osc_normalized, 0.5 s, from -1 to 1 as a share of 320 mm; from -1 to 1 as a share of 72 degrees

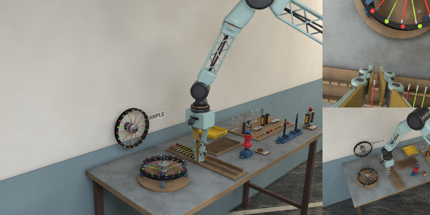R 800 -152 61, -1 -3 -100, 76 -65 1, 10. Base. Camera 802 1319 733, 12 -95 -28, -99 -12 0

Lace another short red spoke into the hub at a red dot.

[-0.003, -0.007, -0.024, 0.000, 0.000, 0.000, 0.88, 0.000, 0.000, 0.000]
